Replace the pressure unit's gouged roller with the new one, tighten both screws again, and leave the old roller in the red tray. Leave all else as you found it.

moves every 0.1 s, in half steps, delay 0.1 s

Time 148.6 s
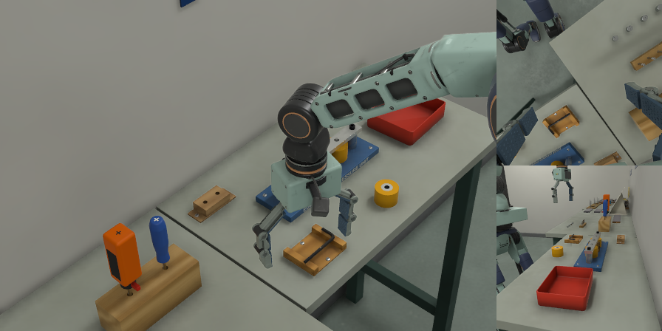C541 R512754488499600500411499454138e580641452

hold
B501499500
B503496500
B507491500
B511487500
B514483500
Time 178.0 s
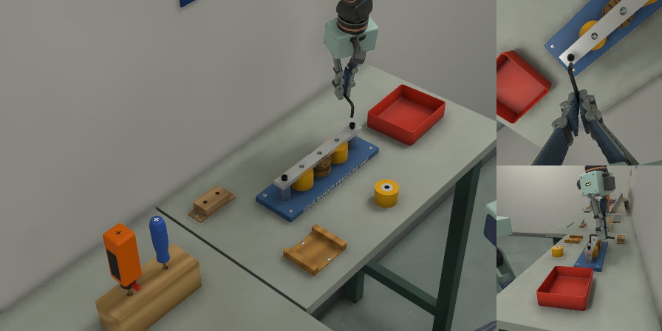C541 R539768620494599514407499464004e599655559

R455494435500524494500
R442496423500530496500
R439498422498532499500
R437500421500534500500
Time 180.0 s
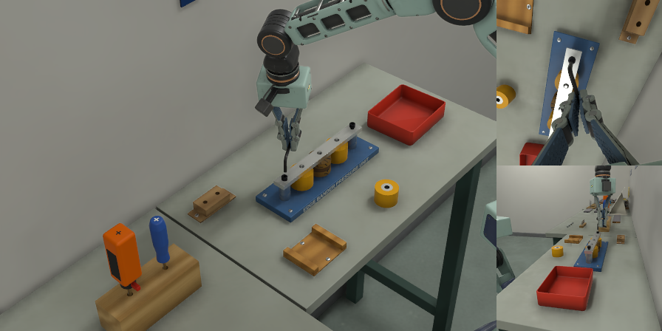C541 R509771579506599512403503525004e578664540

R499512497
R500510500
R500508500
R500506500
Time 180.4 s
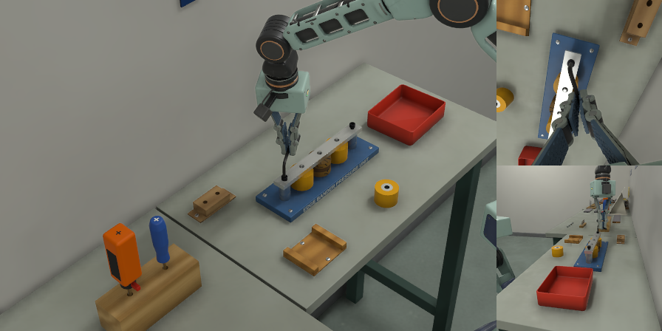C541 R509773579506599512403503525004e577665540

R500504500
R500504500
hold
hold
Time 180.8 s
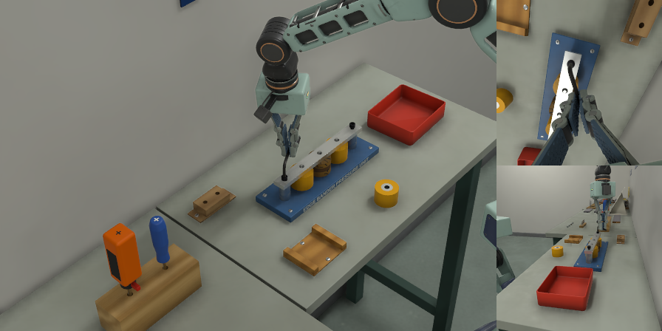C541 R509774579506599512403503525004e576665540

hold
R497500501500496500500
R496500500500492500500
R491500501500484500500
R488502502499476502500
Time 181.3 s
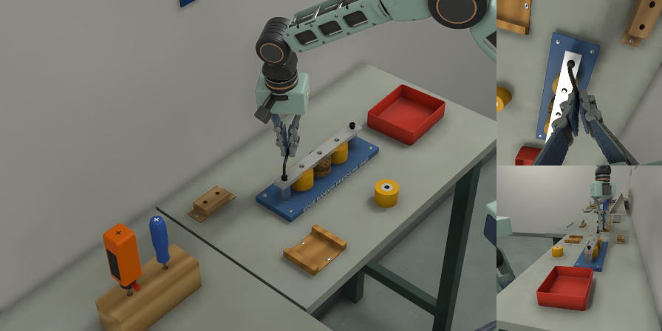C541 R508774579506599512402503522004e576666540

R487502501501470503500
R485502500502468501500
R485502500500470500500
R487502499499472502500
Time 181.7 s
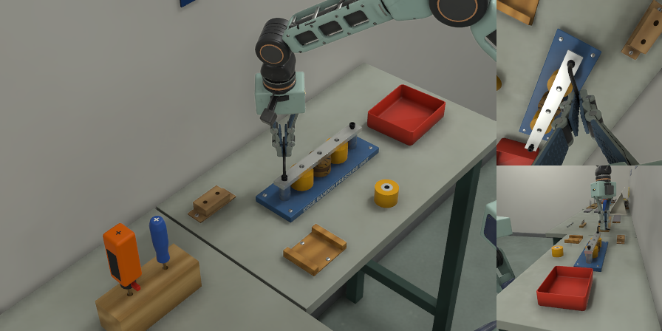C541 R506774579503599514400503500004e576666541

R490500498499480502500
R494500500500488500500
R496500500500494500500
hold
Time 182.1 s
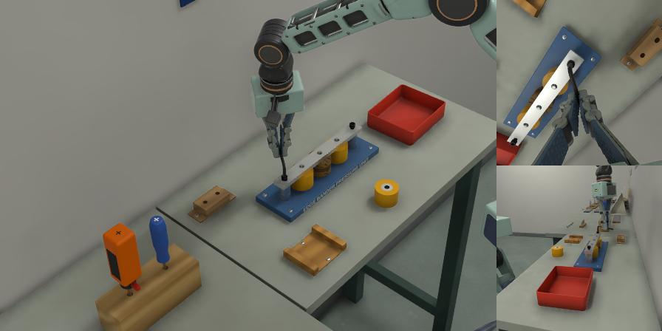C541 R504774579501599514401503484004e576666543

hold
R500500500500500500510
R500500500500500500508
hold
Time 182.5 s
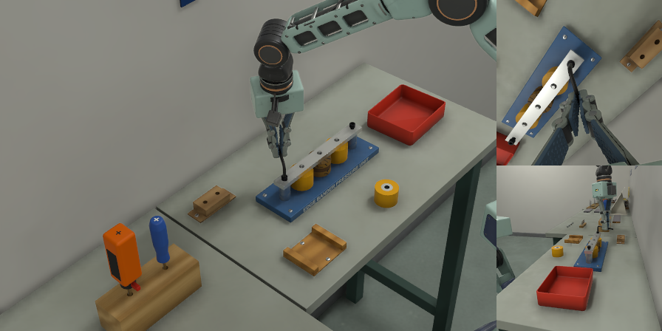C541 R503774579501599514401503483005e577666543

hold
R500498500
R500492500
R501484498499502502500
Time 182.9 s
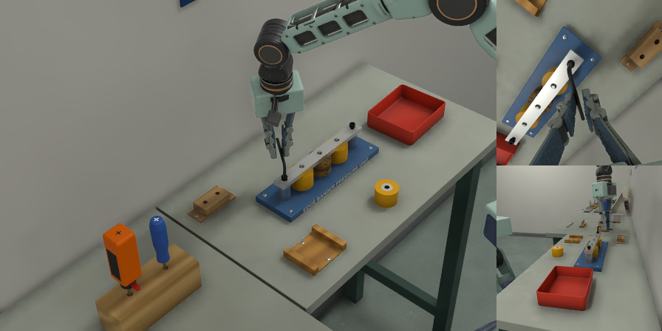C541 R503774579501599514401503483014e577666543

R501478498497502501500
R508478501496502500500
R519484506494504500500
R529492507491506501493
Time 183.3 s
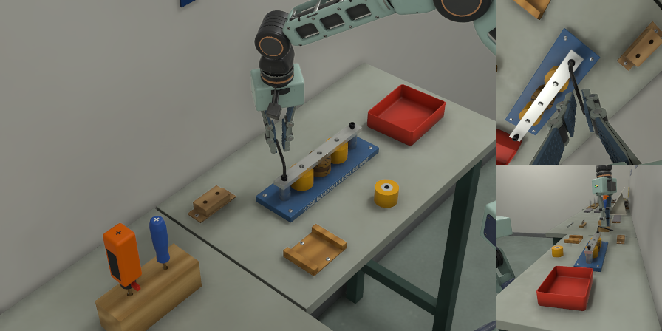C541 R504770579500599512401502484014e579664543

R534504507491506501500
R527516507491504501500
R517524505491504501500
R507526503491506501500
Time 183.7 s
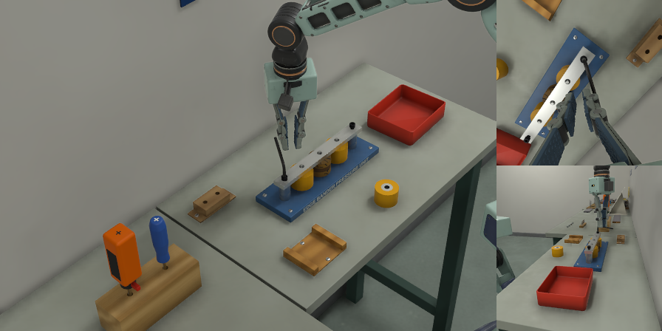C541 R511771581500600505401500489014e583661547

R502524501491504501500
R499514502495504502500
R499506502497502501500
hold
